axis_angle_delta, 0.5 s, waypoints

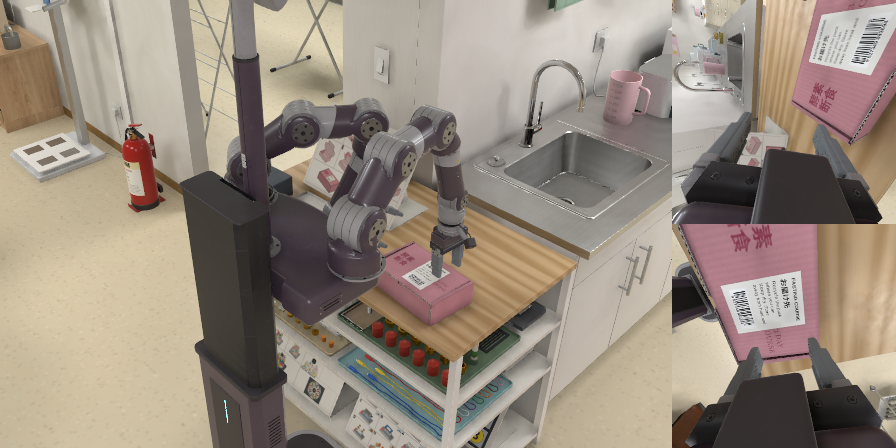R 452 -141 130, -1 -1 -100, 100 -7 -1, 66. L 420 45 178, 82 -7 -57, -57 4 -82, 89. Base. Camera -870 -1142 1393, 56 61 -57, 73 -68 -1

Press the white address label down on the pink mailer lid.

right position: 0.0 5.5 -4.2; rotation: 0.48 -0.50 -0.72 0.7
left position: 1.7 11.7 0.7; rotation: 0.54 -0.08 0.84 0.5; gripper: 9.4
base: 0.0 0.0 0.0
